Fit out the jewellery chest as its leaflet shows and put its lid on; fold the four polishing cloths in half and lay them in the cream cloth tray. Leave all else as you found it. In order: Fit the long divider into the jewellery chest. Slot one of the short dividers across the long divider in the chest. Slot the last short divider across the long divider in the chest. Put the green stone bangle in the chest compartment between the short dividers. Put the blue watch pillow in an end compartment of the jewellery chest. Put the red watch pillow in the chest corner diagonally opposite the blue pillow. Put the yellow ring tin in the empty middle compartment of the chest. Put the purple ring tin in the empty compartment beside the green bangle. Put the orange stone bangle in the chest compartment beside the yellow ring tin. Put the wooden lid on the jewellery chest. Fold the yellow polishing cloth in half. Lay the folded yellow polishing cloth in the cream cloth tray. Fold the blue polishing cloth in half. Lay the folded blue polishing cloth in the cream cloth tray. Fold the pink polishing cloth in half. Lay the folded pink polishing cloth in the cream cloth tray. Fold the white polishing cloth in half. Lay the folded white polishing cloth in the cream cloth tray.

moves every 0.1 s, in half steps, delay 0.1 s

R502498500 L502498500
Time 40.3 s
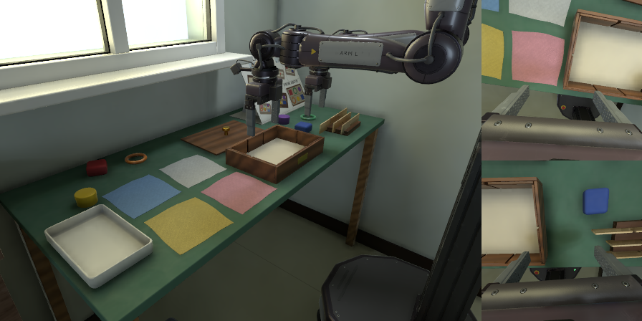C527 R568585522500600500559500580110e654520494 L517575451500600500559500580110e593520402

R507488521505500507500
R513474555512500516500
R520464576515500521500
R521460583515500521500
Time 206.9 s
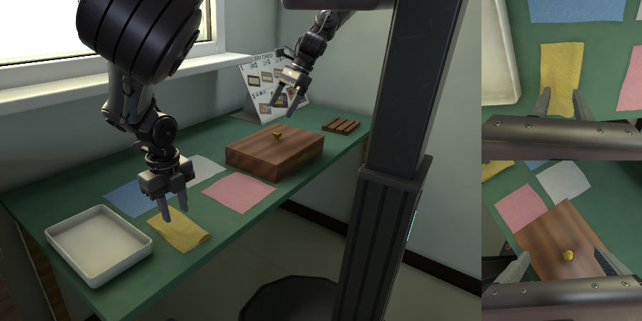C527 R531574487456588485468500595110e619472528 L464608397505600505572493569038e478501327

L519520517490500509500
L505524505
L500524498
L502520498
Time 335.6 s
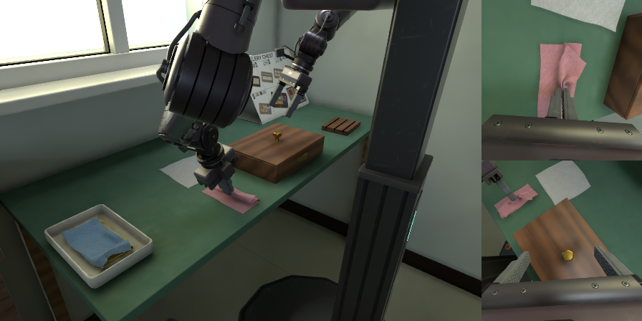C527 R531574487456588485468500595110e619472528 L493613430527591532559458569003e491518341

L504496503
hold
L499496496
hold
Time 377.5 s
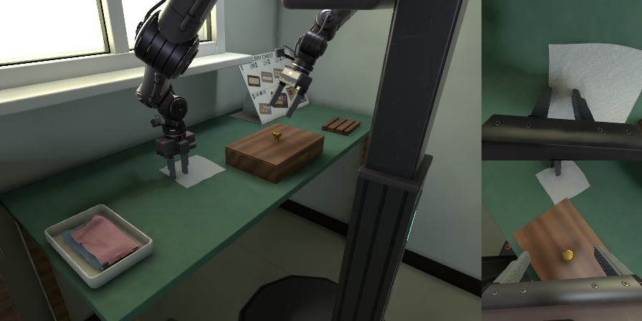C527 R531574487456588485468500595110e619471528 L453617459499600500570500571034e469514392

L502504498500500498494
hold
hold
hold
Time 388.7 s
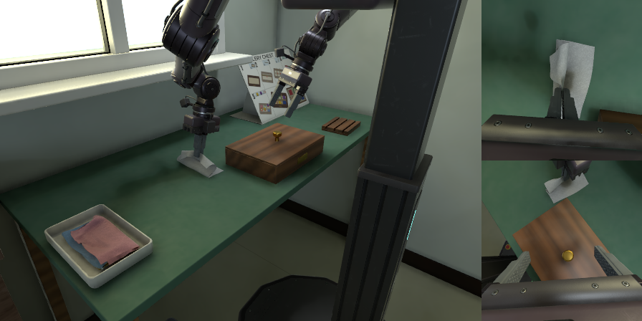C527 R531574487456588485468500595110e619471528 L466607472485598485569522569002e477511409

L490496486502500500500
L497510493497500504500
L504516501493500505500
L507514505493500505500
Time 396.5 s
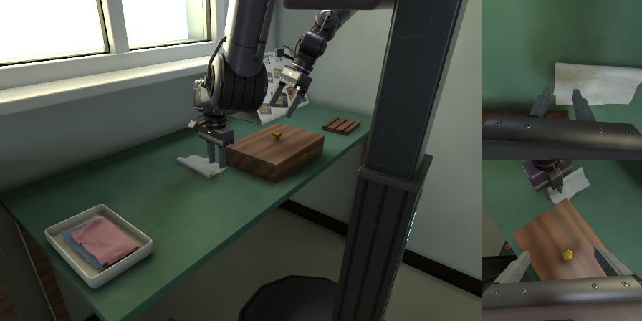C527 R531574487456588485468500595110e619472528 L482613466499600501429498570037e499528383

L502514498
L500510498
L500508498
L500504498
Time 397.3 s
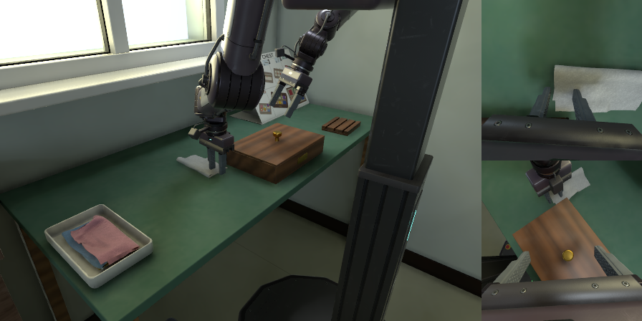C527 R531574487456588485468500595110e619472528 L482617466499600502429498570037e498528384

L490502486
L490502484
L490502484
L490502486
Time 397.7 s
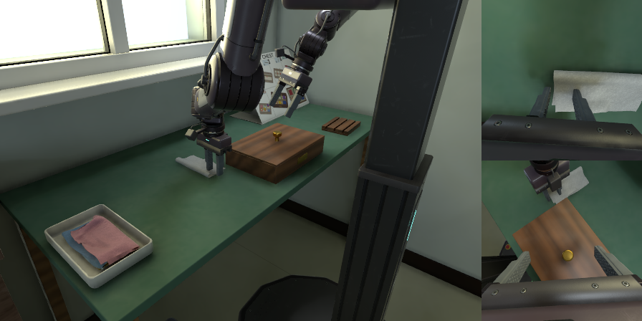C527 R531574487456588485468500595110e619472528 L480617465499600502429498570038e498528383

hold
hold
hold
L501502496502500502500
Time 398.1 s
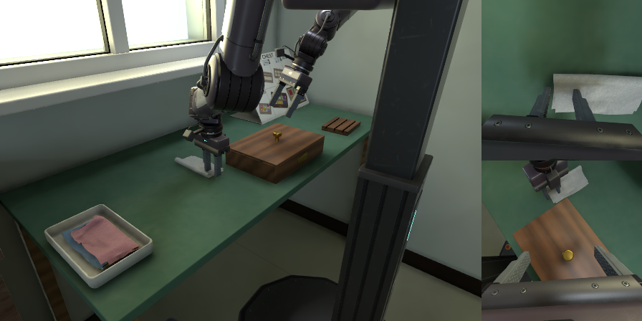C527 R531574487456588485468500595110e619472528 L479617464499600502429498570037e498528382

L502502500503500505496
L500502500
L500502502500500500492
L497502504
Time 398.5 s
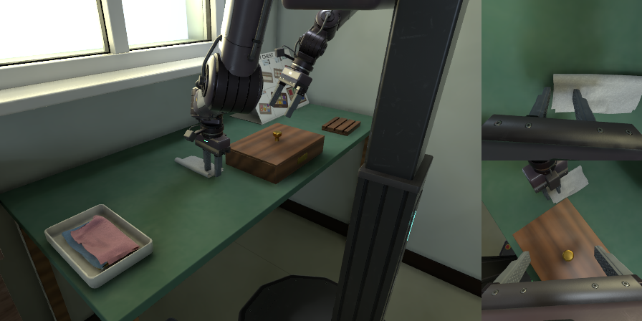C527 R531574487456588485468500595110e619472528 L479617464497600503429496571038e497528381

L495502503502498500487
L498502502
L498502500500500500496
hold
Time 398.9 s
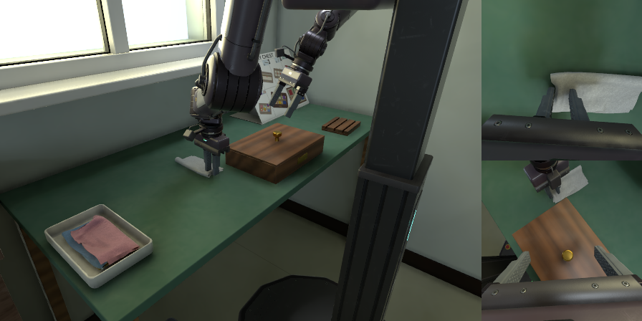C527 R531574487456588485468500595110e619472528 L478617465497600503429495570021e497528382

L498502500500500500496
L496502501
L496502499500500500492
L496502501500500500492
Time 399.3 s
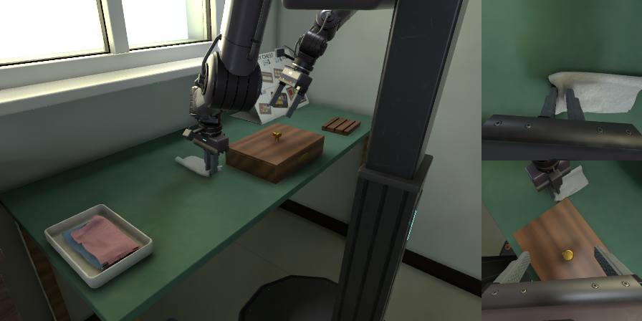C527 R531574487456588485468500595110e619472528 L477617466497600503429495570010e497528383

L496502501
hold
L496502499
L496502499
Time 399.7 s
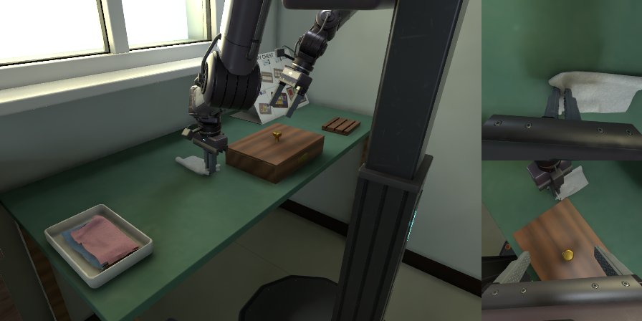C527 R531574487456588485468500595110e619472528 L477617466497600503429496570008e497528384

hold
hold
hold
L498496498
L498486498
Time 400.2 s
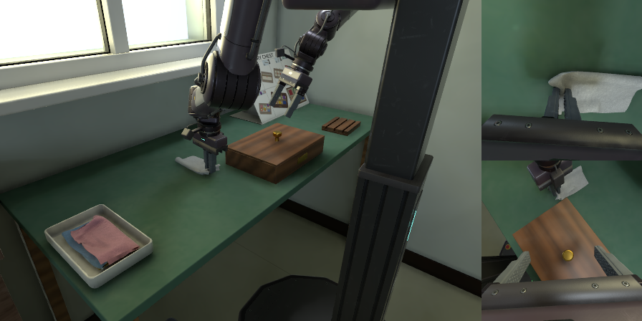C527 R531574487456588485468500595110e619472528 L477617466497600503429496570008e497528384

L494464501e497500495
L487446506502500500500
L483438507504500503500
L485438506
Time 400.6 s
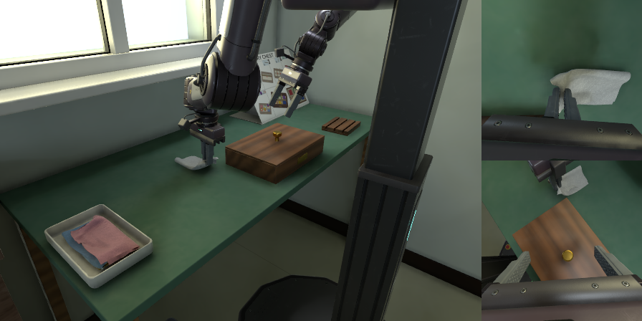C527 R531574487456588485468500595110e619472528 L474608467496600504429495570008e497528383

L481438503502500502500
L481438503502500502500
L478440498502498502500
L477440494504496503500
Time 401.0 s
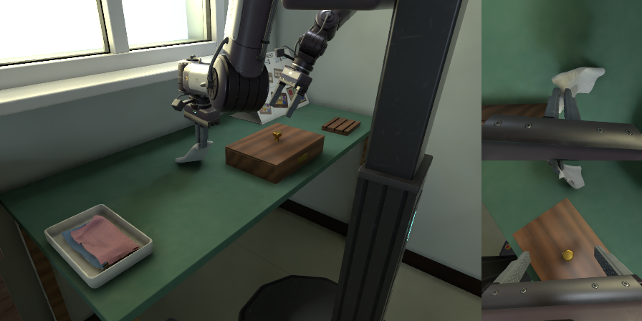C527 R531574487456588485468500595110e619472528 L470595469495600506429492570008e500529382

L475442492504496503500
L475444490501496504500
L474450484501498504500
L471458477502498502500
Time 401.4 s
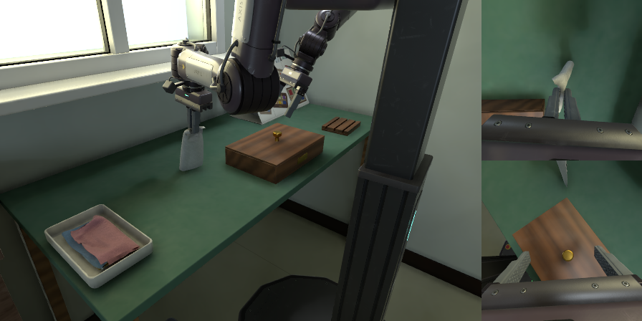C527 R531574487456588485468500595110e619472528 L465582467492599507427489568008e504529383

L469468466502498500500
L469478456
L466486450500498502500
L464492447
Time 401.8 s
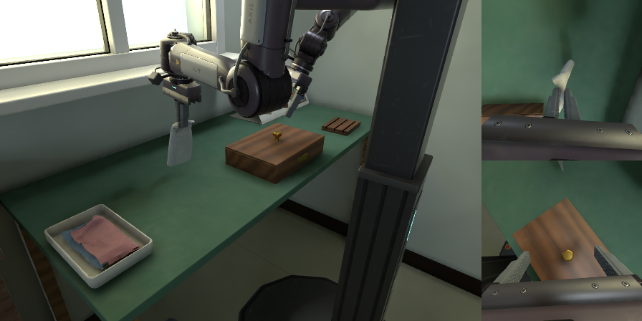C527 R531574487456588485468500595110e619472528 L458576460491599509426488567008e509530382

L462492445
L465492443e516500503
L466492446502498500500e513498506
L466492446
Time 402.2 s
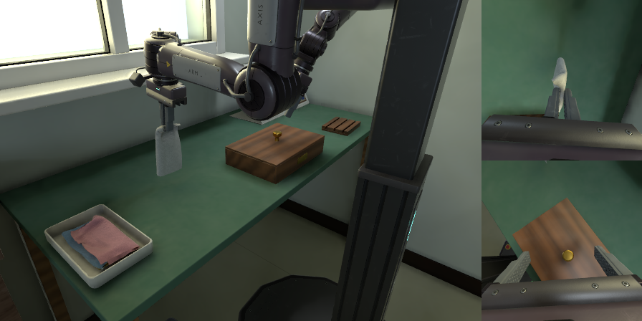C527 R531574487456588485468500595110e619472528 L450574448491599509426487566008e513530380

L464492445
L462492445
L464492445500498502500
L464492445
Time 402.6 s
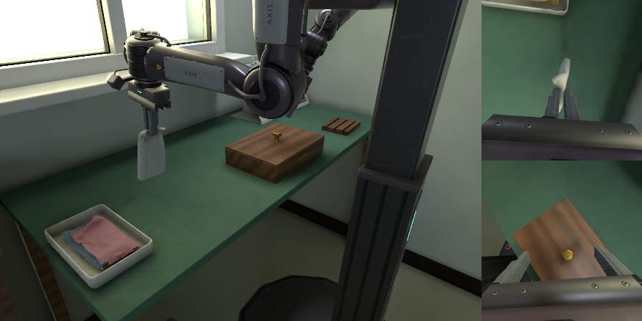C527 R531574487456588485468500595110e619471528 L442573436490599509426487566008e516529382

L465492443
L464492445500498500500
L464492445
L464492445
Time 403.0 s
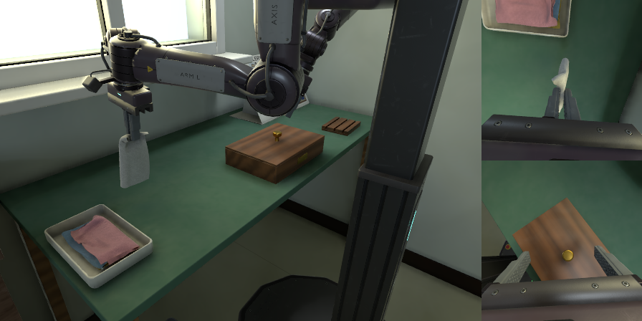C527 R531574487456588485468500595110e619471528 L434571425490599509425486564008e517529385

L460494445
L458496446e471498515
L458498448e467498513
L460500449e466498507
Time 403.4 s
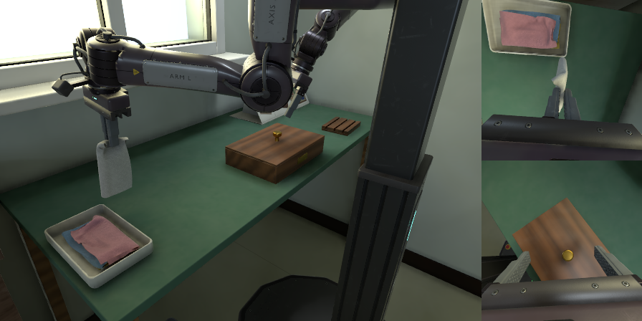C527 R531574487456588485468500595110e619471528 L425570413490599509425486564008e513529389

L461500451e465498500
L463500453e466498496
L467502456e469498493
L470502461e471498489
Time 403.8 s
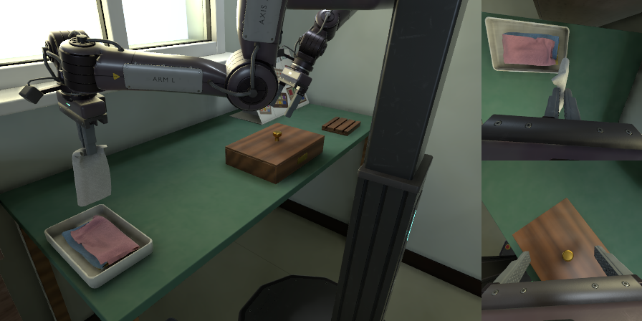C527 R531574487456588485468500595110e619471528 L416571403490599509425487564008e506528391

L471504465e472498487
L475506469e474498486
L480506472e480500485
L486508477e484500485
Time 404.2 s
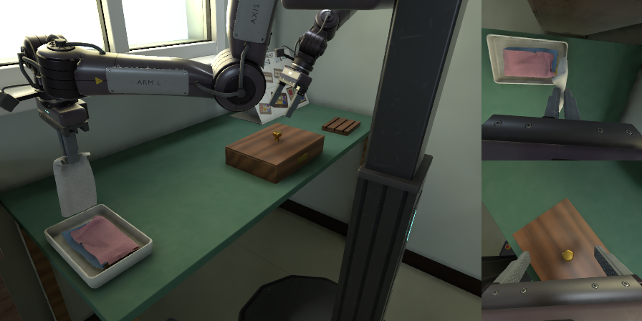C527 R531574487456588485468500595110e619471528 L410572396490599509425486564008e500528388

L489508482e486500486
L492508489e490500484
L495512493e494500485
L499512496e496502485
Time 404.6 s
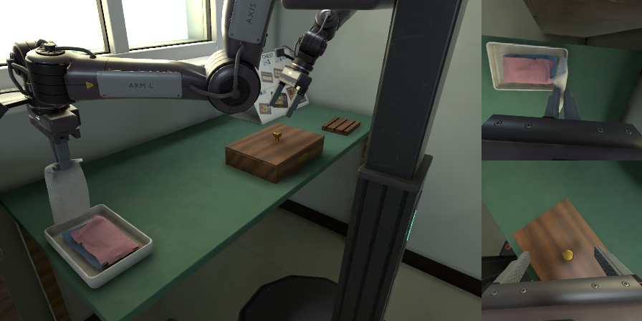C527 R531574487456588485468500595110e619471528 L408574393490599509425487564008e497528386

Le499500492
L502502498
L502500498
hold
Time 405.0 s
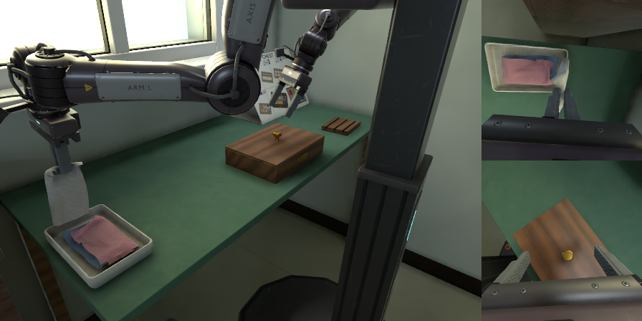C527 R531574487456588485468500595110e619471528 L408576393490599509425487564008e497528384

hold
hold
hold
hold
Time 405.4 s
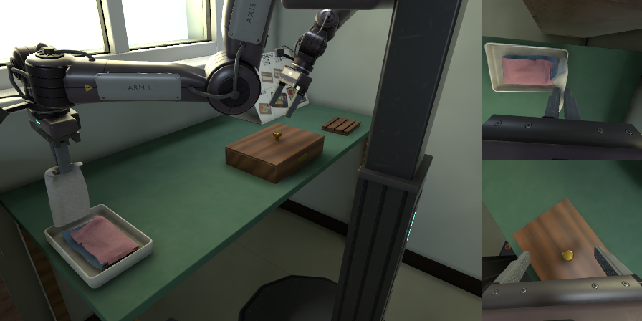C527 R531574487456588485468500595110e619471528 L408576393490599509425486564008e497528384

hold
hold
L503508496
L505516497
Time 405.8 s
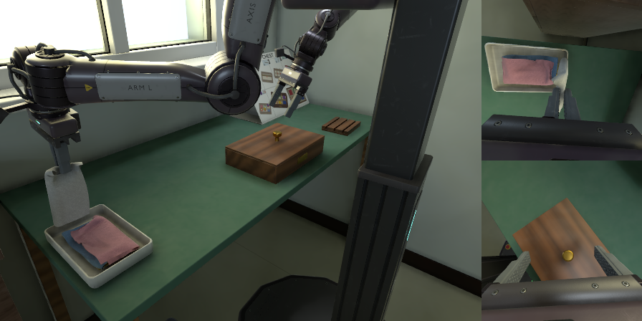C527 R531574487456588485468500595110e619471528 L408576393490599509425486564008e497528384

L505520495
L510520491
L517522485498500498500
L522522479496500497500
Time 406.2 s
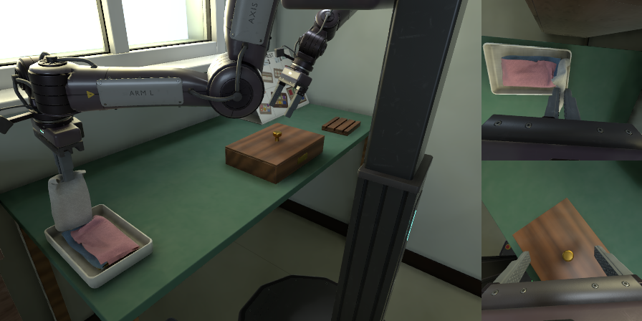C527 R531574487456588485468500595110e619471528 L409581392490599509425487564008e499528380

L526522478497500495500
L528518476497500495500
L528518476497500495500
L526518476497500495500
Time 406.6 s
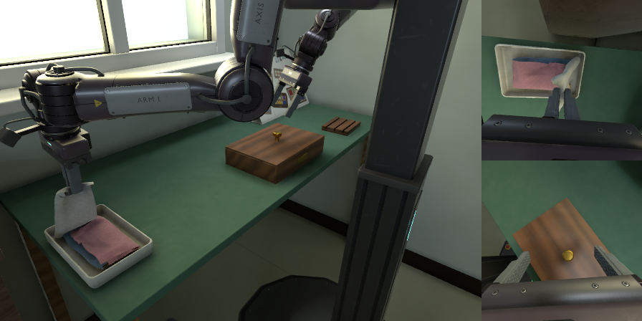C527 R531574487456588485468500595110e619471528 L414585388493600506424491565008e502529378

L526520476497500495500
L526520478497500495500
L526522478495500495500
L524524480495500495500
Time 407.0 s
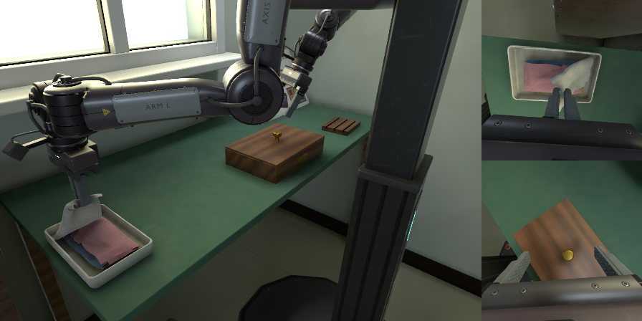C527 R531574487456588485468500595110e619471528 L420590382497600503424496565008e506530375

L524526480497500495500
L523528482497500495500
L521528481497500495500e501498472
L519528483497500495500e499498471
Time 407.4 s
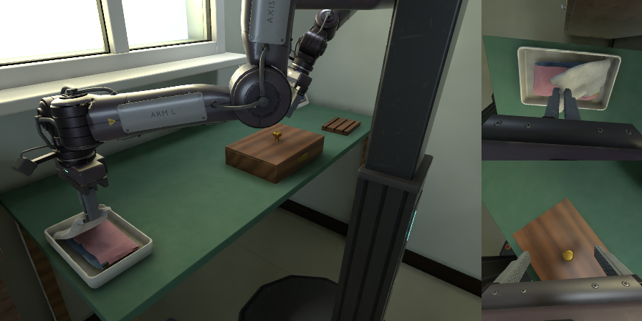C527 R531574487456588485468500595110e619471528 L425596378501600500424501565008e508530370

L519530483497500495500
L519532485497500495500
L517532485496500497500
L516530487496500497500
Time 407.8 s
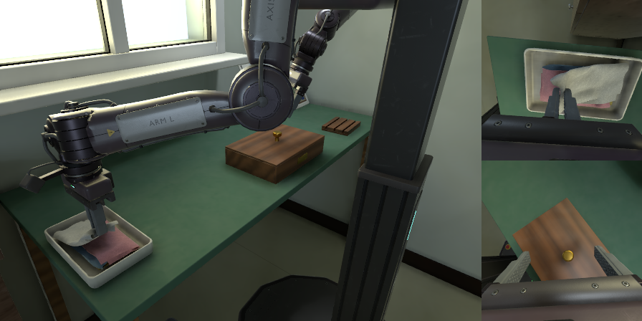C527 R531574487456588485468500595110e619471528 L429603375504600497424505565008e509529365

L510518491
L505504497500500500495
hold
hold
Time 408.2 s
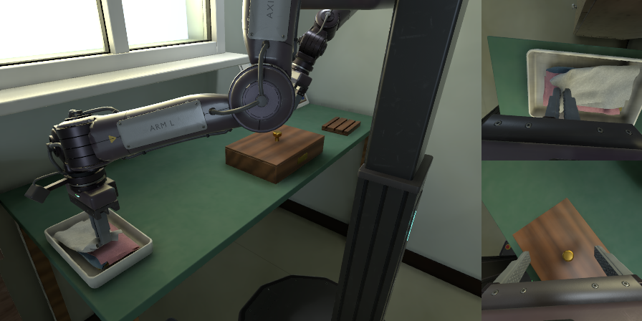C527 R531574487456588485468500595110e619471528 L431606373505600496424507565006e509529362

hold
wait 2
L502500498500500500512
L503502496500500500520
L505502497
